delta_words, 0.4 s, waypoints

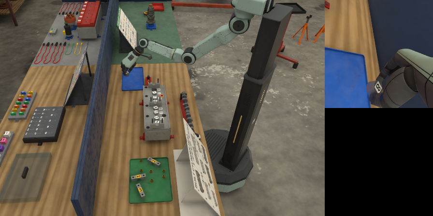R -245 1159 1673, -29 93 24, -64 -1 -77, 15, tips 19 32 148, 20 80 150, 8 53 81, -13 49 72. Base. Camera 1247, 1 67 74, 100 -2 0

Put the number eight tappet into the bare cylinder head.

R right 30 up 67 near 38 cw 9 close 15t502522494i503478494m500501496r500501496 B500500500
